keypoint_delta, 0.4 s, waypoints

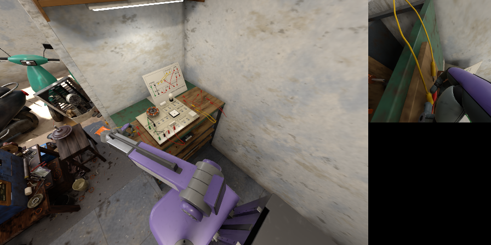R -397 806 585, 66 73 19, -23 -5 97, 6, tips 17 30 104, 18 66 105, 6 36 87, -8 32 78, -19 33 70. Base. Head -42 50. Camera 1673, 0 76 65, 100 0 0

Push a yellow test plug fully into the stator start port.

R500504500500500503503500493t501504500i501495500m500500500r500500499l500500500 B500500500
